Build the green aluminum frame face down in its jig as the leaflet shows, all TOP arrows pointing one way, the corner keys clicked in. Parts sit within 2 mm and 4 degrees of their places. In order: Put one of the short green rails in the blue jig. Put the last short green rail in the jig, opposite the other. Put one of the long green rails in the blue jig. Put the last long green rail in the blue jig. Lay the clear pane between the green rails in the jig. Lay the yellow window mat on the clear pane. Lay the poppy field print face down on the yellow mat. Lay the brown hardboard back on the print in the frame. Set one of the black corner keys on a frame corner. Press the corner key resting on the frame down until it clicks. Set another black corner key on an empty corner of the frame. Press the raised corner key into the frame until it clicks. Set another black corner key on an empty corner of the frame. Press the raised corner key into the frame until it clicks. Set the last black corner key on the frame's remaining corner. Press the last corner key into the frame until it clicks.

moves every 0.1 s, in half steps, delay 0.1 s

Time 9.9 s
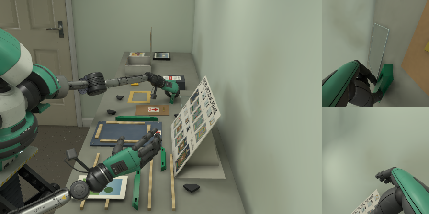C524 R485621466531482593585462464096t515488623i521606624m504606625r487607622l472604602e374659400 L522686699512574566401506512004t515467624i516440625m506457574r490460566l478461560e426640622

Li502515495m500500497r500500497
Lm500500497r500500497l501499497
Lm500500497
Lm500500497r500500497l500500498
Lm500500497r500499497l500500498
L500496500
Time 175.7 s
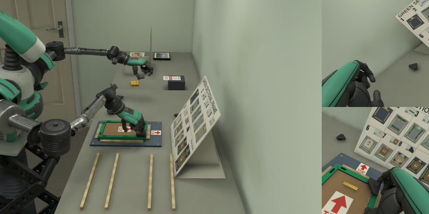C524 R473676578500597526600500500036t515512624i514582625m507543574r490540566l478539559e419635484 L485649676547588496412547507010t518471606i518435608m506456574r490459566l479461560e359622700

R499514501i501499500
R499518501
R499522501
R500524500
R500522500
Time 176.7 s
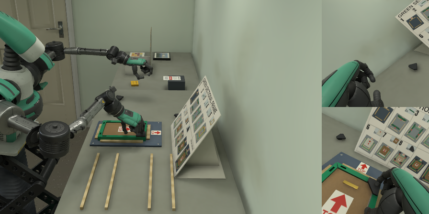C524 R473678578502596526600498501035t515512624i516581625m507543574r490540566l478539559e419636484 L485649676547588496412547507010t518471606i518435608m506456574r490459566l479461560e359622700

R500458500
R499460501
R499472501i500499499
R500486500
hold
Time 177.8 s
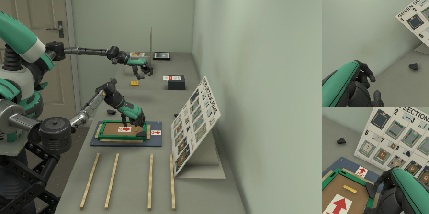C524 R473670578500597526600500501035t515512624i515581625m507543574r490540566l478539559e420633484 L485649676547588496412547507018t518476613i516428616m506456574r490459566l479461560e359622700

Lt499531512i499467508
Lt499527502
Lt498514498i501492498
Lt498507498
hold
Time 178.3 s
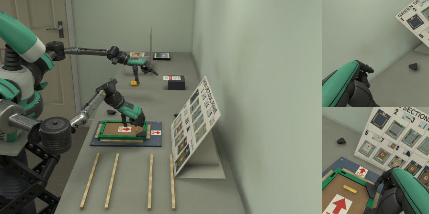C524 R473670578500597526600500501035t515512624i515581625m507543574r490540566l478539559e420633484 L485649676547588496412547507069t516511623i515398625m506456574r490459566l479461560e359622700

hold
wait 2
R501494479497500497500e493490485 L483508509502504504500t500494502i500501500
R503490456496500493500e484486465 L464520521500508511500t500486502i500506500
R505484433494500489500 L444530532502510518500t500483501i500510500
R506480415493500487500 L429540540503514525500
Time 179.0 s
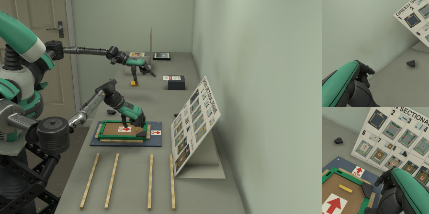C524 R474669572503597524600497501035t515512624i515581625m507543574r490540566l478539559e416631478 L480653679541591495410542511057t515502625i515404626m506456574r490459566l479461560e354620700

R509474401493498485500 L419544547505516530500t500491500i500509500e453484497
R510476394491498483500 L414548550506518531500i500504500e456494497
R510474391491500483500 L411550550506518531500i500504500e460494495
R510474391491500483500 L412548549508518530500i500503500
R510476388491498483500 L420548546509518528500t500496500i500503500
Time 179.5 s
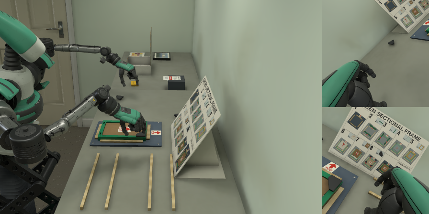C524 R477662544518597516598481502035t515512624i515581625m507543574r490540566l478539559e400628459 L457666692515599496405516526040t515491625i515414626m506456574r490459566l479461560e342616699

R511474389491498480500 L434540537508514524500t500500499i500501500
R511476389492500482500 L458536524505508515500t500497500i500504500
R510476388492500482500 L480532512503504508500t500501500i499500500
R509476389491500483500 L493518504
R510476394491500483500
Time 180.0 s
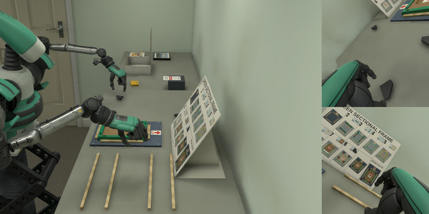C524 R481656516533594510594466505035t515512624i515581625m507543574r490540566l478539559e382626449 L444675699501600500406501535036t515488624i515418626m506456574r490459566l479461560e340615698

R509478404493500485500
R508482416494500486500
R506486439497500489500 Li501500500
R505492460498500493500
R504496482
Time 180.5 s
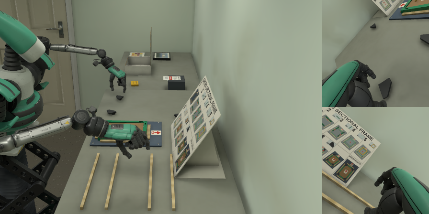C524 R484650492545589505589454507035t515512624i515581625m507543574r490540566l478539559e367624444 L443676699500600500406500535038t515489624i515417626m506456574r490459566l479461560e340615698

R501498496499500499500
hold
L500500500
hold
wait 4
R500500500 L503514503
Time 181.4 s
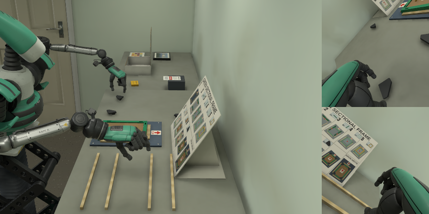C524 R484650490547588504588453508035t515512624i515581625m507543574r490540566l478539559e366624444 L444676699500600500406500535038t515489624i515417626m506456574r490459566l479461560e340615698

L504528504
L504532504
L503528503
R499500501 L500524500
L499520499
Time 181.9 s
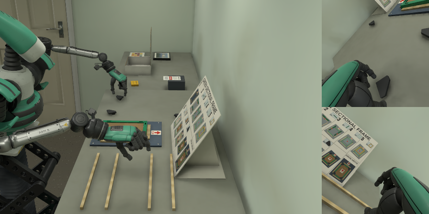C524 R485650490547588504588453508035t515512624i515581625m507543574r490540566l478539559e366624444 L445682700500600500407500536038t515489624i515417626m506456574r490459566l479461560e342616699

L499512499
L500504500
hold
Lt500498500i500502500
Lt500496500i500504500
Lt500496500i500504500
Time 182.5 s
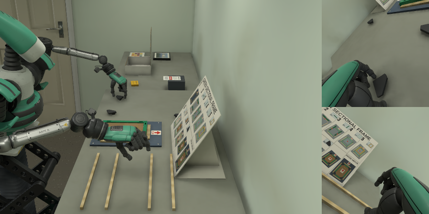C524 R484650490547588504588453508035t515512624i515581625m507543574r490540566l478539559e366624444 L445685700500600500407500535038t515489624i515417626m506456574r490459566l479461560e342617699

Lt500496500i500505500
Lt500496500i500505500
Lt500496500i500505500
Lt500496500i500506500
Lt500496500i500506500
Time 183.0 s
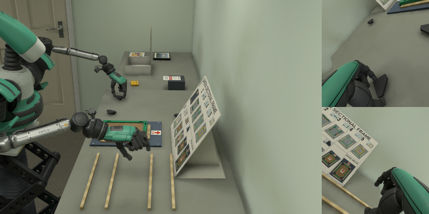C524 R484650490547588504588453508035t515512624i515581625m507543574r490540566l478539559e366624444 L445685700500600500407500535028t515483624i515425626m506456574r490459566l479461560e342617699

Lt500496500i500506500
Lt500494499i500506499
Lt500488498i501512497m500500497r500500497l501500498
Lt501482496i502517495
Lm500500497r500500497l501500497
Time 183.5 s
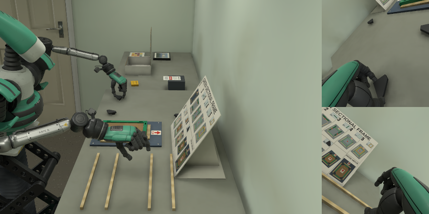C524 R484650490547588504588453508035t515512624i515581625m507543574r490540566l478539559e366624444 L445685700500600500406500535023t515481624i515429625m506456572r490459563l479461558e342617699

Lt501481496i502518496m500500497r500500497l501500497
Lm500500497
Lm500500497r500500497l500500498
Lt502482496i502519495m500500497r500500497l500500498
L500496500
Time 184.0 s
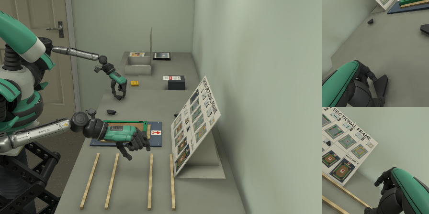C524 R484650490547588504588453508035t515512624i515581625m507543574r490540566l478539559e366624444 L445685700500600500406500535023t515480624i515429626m506456567r490460560l479461555e342617699

L500478500m500500497r500499498l500499498
L501454496
L509436479500498500500
L519430454500496500500t501482496m500499498r499499498l500499499
L531454424500490500500
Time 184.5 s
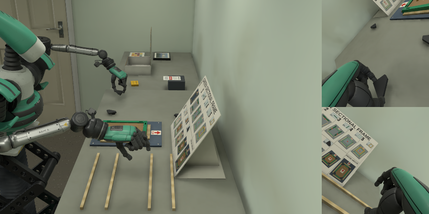C524 R484650490547588504588453508035t515512624i515581625m507543574r490540566l478539559e366624444 L446675697500600500406500534023t515480624i514429626m506456564r491459557l479460552e341616699

L543484400500488500500
L548498388500486500500
L548500388500486500500
L548500388500486500500
L547500387499486499500
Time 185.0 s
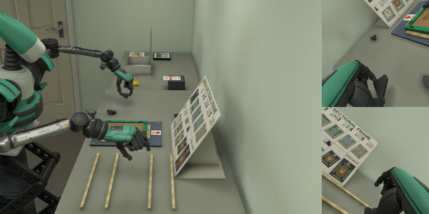C524 R484650490547588504588453508035t515512624i515581625m507543574r490540566l478539559e366624444 L459671666500600501402500522023t515480624i514429626m506455563r490458556l478459551e356620700

L547498387499486499500
L547498390500486500500
L548498388500486500500e605544471
L548500388500486500500e609534458
L548500388501486499500
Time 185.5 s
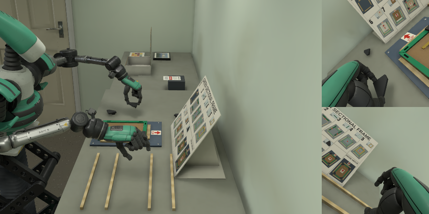C524 R484650490547588504588453508035t515512624i515581625m507543574r490540566l478539559e366624444 L471671639500600500401500510023t515480624i514429626m506455563r490458556l478459551e378630696

L545502391501486499500t500482496r500499500l500499499
L540506400499488499500
L533512419499490499500
L520522453
L507528481500498500500
